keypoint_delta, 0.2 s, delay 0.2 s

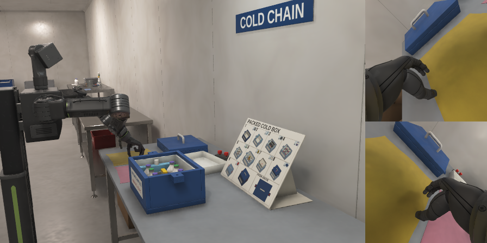R -282 524 1845, 0 100 0, 92 0 39, 46, tips 12 10 105, 20 68 105, 5 69 105, -9 34 55, -18 33 50. L -366 524 2045, 0 100 0, -92 0 -38, 46, tips 12 -10 105, 20 -68 105, 5 -68 105, -8 -34 55, -18 -33 50. Base. Camera 563, -1 18 98, 100 4 0

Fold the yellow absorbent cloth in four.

R503519502495500498504500500t500500500i500500500r500500499l500500500 L506520499495500498504500502t500500500i500500500m500500500l500500500 B500500500
